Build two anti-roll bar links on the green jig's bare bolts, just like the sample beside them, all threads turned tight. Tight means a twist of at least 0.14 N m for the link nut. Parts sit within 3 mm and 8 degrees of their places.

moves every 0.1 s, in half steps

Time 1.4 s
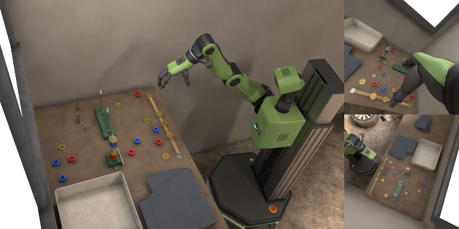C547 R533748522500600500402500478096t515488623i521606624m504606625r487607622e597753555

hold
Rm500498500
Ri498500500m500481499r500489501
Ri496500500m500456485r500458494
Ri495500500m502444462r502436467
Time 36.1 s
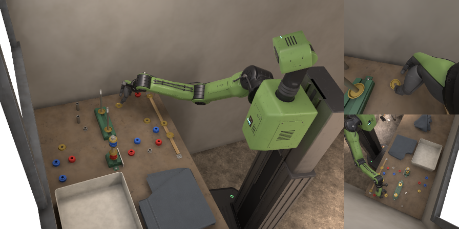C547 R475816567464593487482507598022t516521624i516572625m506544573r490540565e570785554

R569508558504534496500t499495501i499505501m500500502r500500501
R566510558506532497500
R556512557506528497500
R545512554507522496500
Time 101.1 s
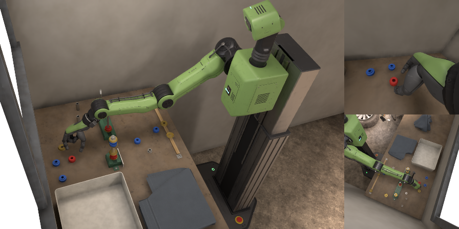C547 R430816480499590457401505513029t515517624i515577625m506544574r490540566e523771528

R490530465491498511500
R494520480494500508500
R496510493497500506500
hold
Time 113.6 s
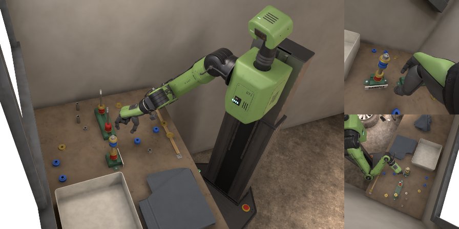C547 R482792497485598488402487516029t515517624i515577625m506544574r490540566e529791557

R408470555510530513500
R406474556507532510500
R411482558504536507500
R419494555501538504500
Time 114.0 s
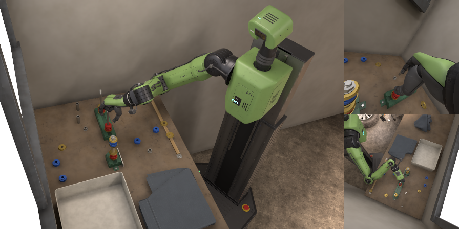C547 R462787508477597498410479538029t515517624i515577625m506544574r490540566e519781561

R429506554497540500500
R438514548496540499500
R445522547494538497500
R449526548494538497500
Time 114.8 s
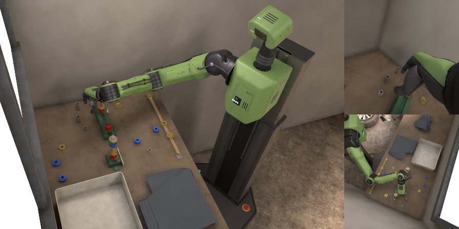C547 R439796528482598502443488581029t515517624i515577625m506544574r490540566e511774557

R455540556493540499500
R455542559492538500500
R456544561492538500500
R457544562492536503500
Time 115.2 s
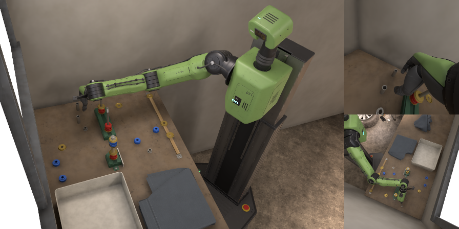C547 R429806540484599501468494595029t515517624i515577625m506544574r490540566e508772554

R462540558491534506500
R467534552491530506500
R477526540494522506500
R486516525496512504500
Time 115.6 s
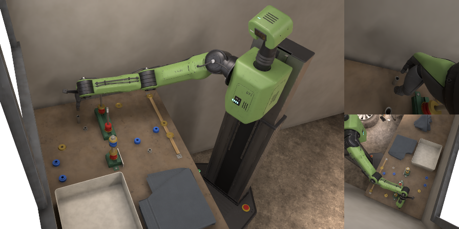C547 R422813550481598499489499599029t515517624i515577625m506544574r490540566e505768550

R494508511499506504500
hold
R501500501
R500498500
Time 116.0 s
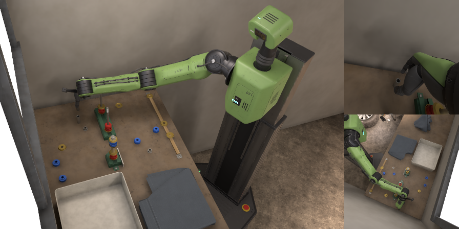C547 R421814552479598498491500600029t515517624i515577625m506544574r490540566e505767550

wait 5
R501500499
hold
hold
hold
R500516500500496500500t500505500i500496500
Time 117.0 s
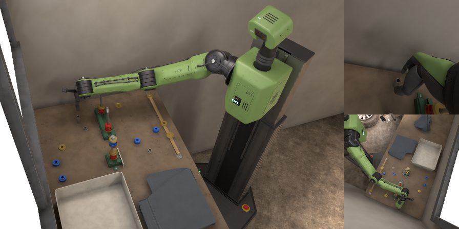C547 R421814552479598498491500600029t515517624i515577625m506544574r490540566e505767550

R500532500500494500500
R500536500500494500500i500496500
R499528499500494500500t500504500i500496500
R500516500t500504500i500496500
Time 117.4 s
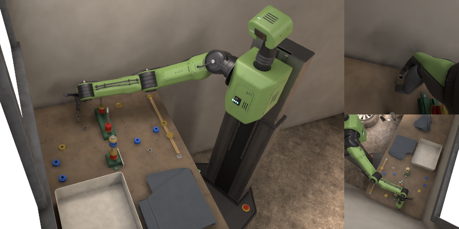C547 R421821552479598497487500599021t516522624i516572625m506544574r490540566e506769550

Rt500508499i500492499m500500499r500500499
R500498500500500500500t499502500i499498500m500500501r500500501
Rt500511498i501490498m500500499r500500499
Rt500501501i500499501m500500501r500500501
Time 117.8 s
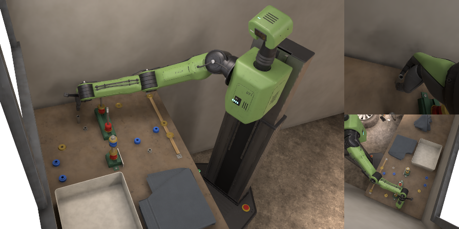C547 R421821552479598497486500599009t515530623i516565624m506544574r490540566e506769550

Rt500502501i500497501
Rt499501501i499500501
Rt500504500i500496500
Rt500505500i500494500
Rt500505500
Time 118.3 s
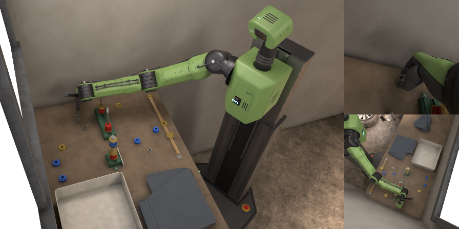C547 R421821552479598497486500599005t515533624i515562626m506544575r490540566e506769550

Rt500505500
Rt500503499i500496499m500500499r500500499
Rt501507497i502492497m500500497r500500497
Rt501509496i502489496
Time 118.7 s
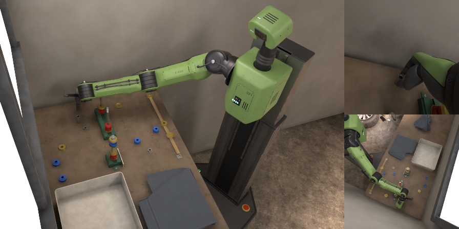C547 R421821552479598497486500599003t515534625i515560626m506544574r490540565e506769550

Rt501510496m500500497r500500497
R501496499t501512497i501489497m500500497r500500497
R501492496m500500497
R497480475499492499500m500500497r500500497
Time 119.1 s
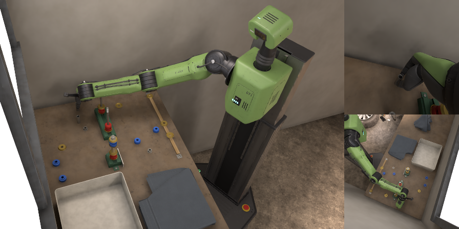C547 R421820552479598497486500599002t515535624i516559626m507544570r490540561e506769550

R492470452497480500500i502488496m500500497r500500497
R489462429497470500500m500500497
R490458417497464500500m500500497r500501497
R492456409497460500500
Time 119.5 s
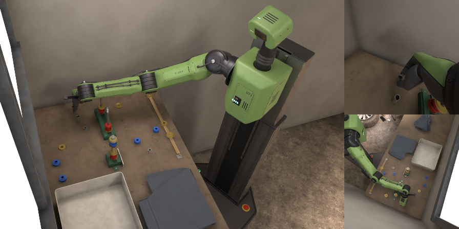C547 R419813539481598492468502595002t515534624i516559626m507544566r490540558e506770547

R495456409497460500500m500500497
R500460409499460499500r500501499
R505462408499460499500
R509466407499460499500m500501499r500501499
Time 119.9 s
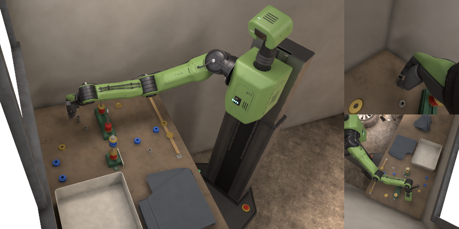C547 R420805520485598486442503582002t515534624i516559626m507544564r490542556e506771542

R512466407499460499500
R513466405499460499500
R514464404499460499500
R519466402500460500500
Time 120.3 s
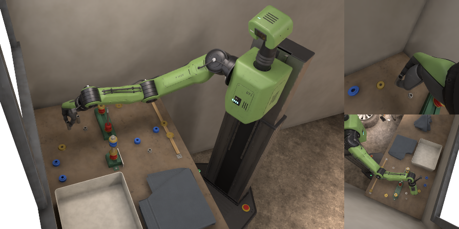C547 R423798500491598482422504562003t515534624i516559626m507545563r490542556e506772534

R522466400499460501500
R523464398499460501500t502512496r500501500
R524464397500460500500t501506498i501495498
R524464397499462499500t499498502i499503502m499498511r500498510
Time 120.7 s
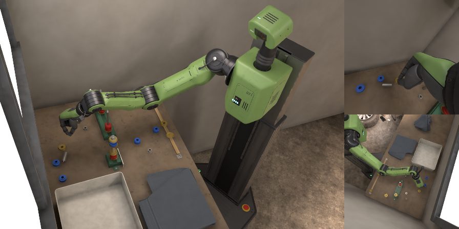C547 R428790480496598480407504537000t516541623i517552623m507545563r490543556e507771523

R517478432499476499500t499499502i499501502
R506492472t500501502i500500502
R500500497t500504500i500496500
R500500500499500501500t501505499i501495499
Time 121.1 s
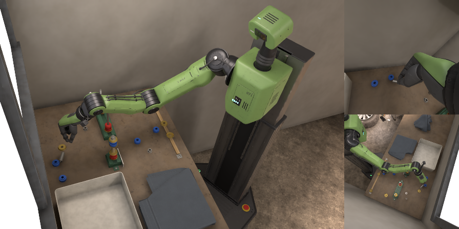C547 R430787471499598479404504527000t515540625i516554626m506543574r490540566e508770518

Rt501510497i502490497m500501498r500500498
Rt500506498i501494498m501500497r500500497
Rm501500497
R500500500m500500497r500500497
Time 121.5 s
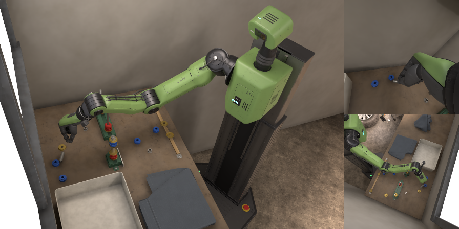C547 R430787471498598479404504526000t515541625i517552626m506543571r490541563e508770518

Ri501495498m500500497
R493514501503498500500t500502499i500499499m500500499
R484532504507494499500t500492500i499508501m500500502r500500502
R475556506510488499500t500484500i499515500m500500505r500500504
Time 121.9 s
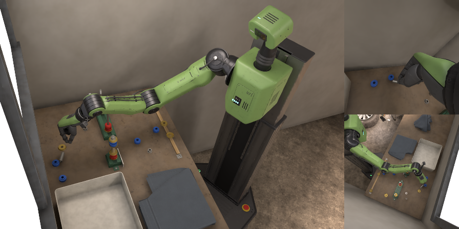C547 R429790472499598480403504525000t515541624i516554626m506543570r490540562e508770518

R466572508511484497500t500483500i499516500r500500505
R463586511513482499500r500500503
R463588514510482501500
R469582514508484503500
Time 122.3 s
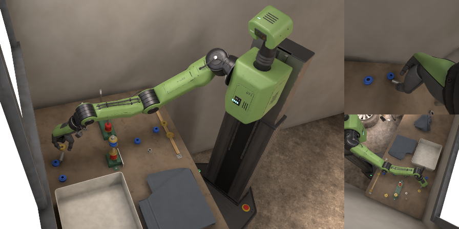C547 R421807474502599489401504513017t515524624i515570626m506543574r490540566e507769516

R473570513507486504500
R480550508503488506500
R489532506503492506500
R496516504
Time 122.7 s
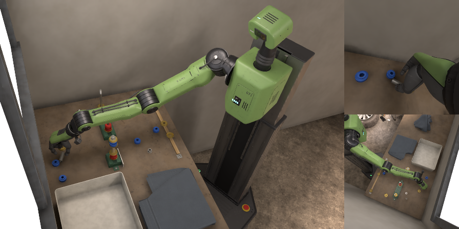C547 R417818476500600492400501505018t515524624i515570626m506543574r490540566e506767515

hold
R499500501t500501500
hold
R500500500500500500500
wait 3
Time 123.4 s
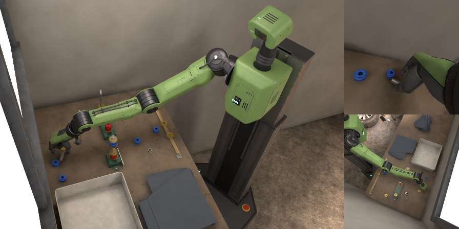C547 R417819476500600492400500504017t515524624i515570626m506543574r490540566e506767515

R500516500500498500500
R500530500
R500536500500496500500
R500528500
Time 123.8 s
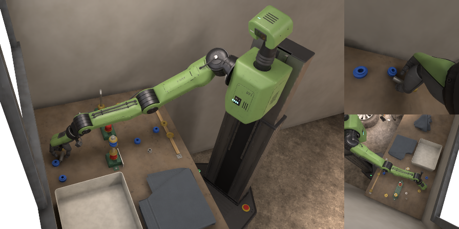C547 R417824476500600492400500502017t515524624i515570626m506543574r490540566e506767514

hold
R500504500
hold
hold
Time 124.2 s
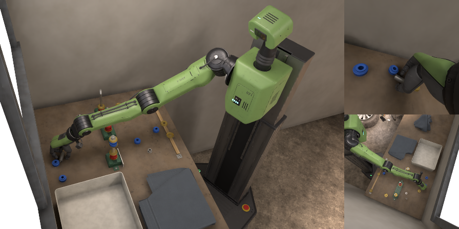C547 R417826476500600492400500502017t515524624i515570626m506543574r490540566e506767514

Rt500504500i499496500
Rt500505500i499495500
Rt500505500i500495500
Rt500505500i501494500
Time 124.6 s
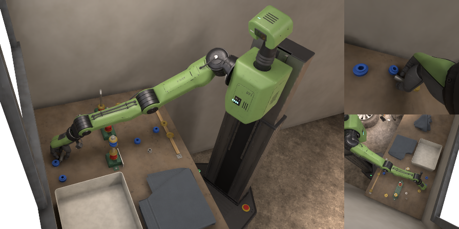C547 R417826476500600492400500502010t515529624i515565626m506543574r490540566e506767514

Rt500504500i501494500
Rt500504500i500494500
Rt500504500i500494500
Rt500501500i500497500
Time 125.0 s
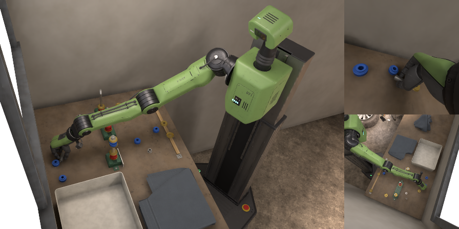C547 R417826476500600492400500502004t515532625i515560626m506543574r490540566e506767514

Rt500505499i501494498r500500499
Rt501509497i502490496m500500497r500500497
Rt501513496i502488496
Rm500500497r500500497
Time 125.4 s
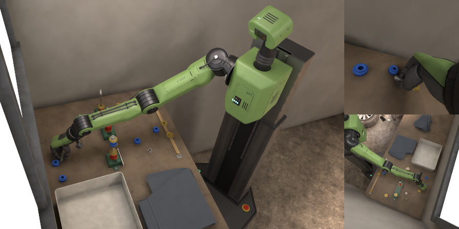C547 R417826477500600492400500502003t515533624i516559626m506544571r490540563e506767514

Rt501513496i502488496m500500497r500500497
Rm500500497
Rm500500497r500500497
hold
Rm500500497r500501497
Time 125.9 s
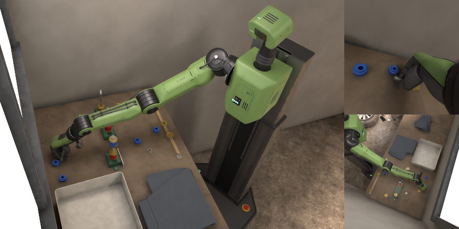C547 R417826477500600492400500502003t515533624i516558626m507544568r490541560e506767514

hold
hold
R500494500t502512496m500500497r500501498
R500490500
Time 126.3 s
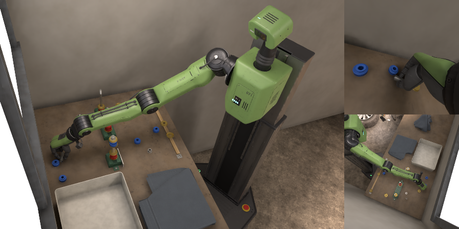C547 R417826476500600492400500502003t515533624i516558626m507544565r490542557e506767514

R500482500500502500500
R503476500m500501499r500501499
R516468496503502497500
R534464489506500494500
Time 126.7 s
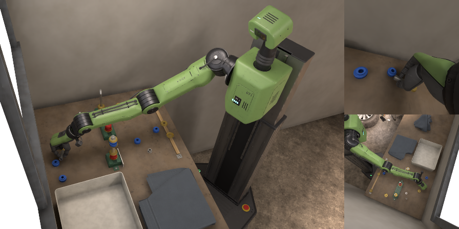C547 R418821476500600493400501503003t515533624i516558626m507545563r490543556e507768515

R555458470504494496500
R574458455503488497500
R585460444500484500500
R591462438499480501500
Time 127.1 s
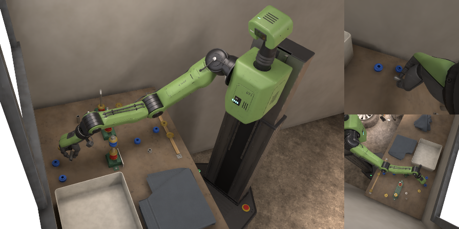C547 R432813469502600495400502496003t515533624i516558626m507545563r490543556e513777517

R594464438499476501500
R596466438499472501500
R599468438500470500500
R601468439500468500500
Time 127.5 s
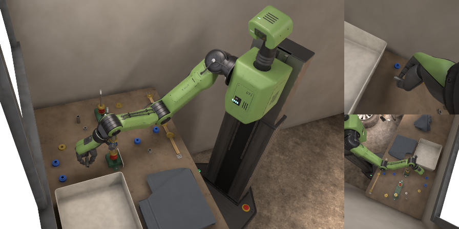C547 R451806457502600495403500478003t515533624i516558626m507545563r490543556e522785515

R599472441500468500500
R602476441499466499500
R602480441499464499500
R602484441499464499500
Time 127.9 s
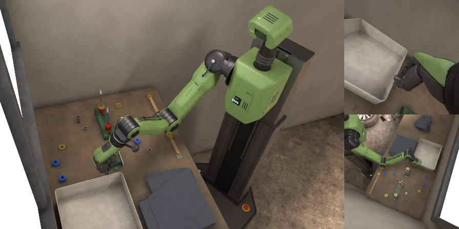C547 R472800446503600494411500455003t515533624i516558626m507545563r490543556e532790509

R596488447499466499500
R584492454499470499500
R551496472499482499500
R521498487499492499500
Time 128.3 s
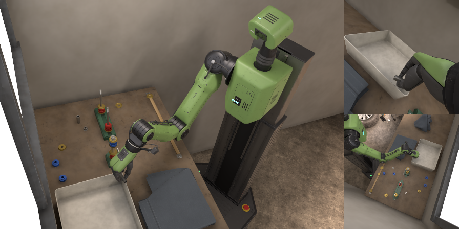C547 R488798437505600494422500438003t515533624i516558626m507545563r490543556e541793503

hold
hold
B499500500
Rt503513496 B492500503
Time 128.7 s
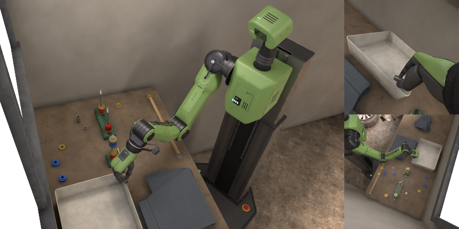C547 R489799437505600494422500437003t515533624i516558626m507545563r490543556e542793503

B479500508
B464500514
B452499519
B442499523
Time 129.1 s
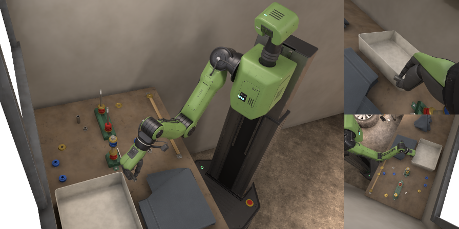C547 R500799442505600494424500435004t516533624i516558626m507545563r490543556e550793510

R503498500 B437498525
B438499524
B443499522
B452499518
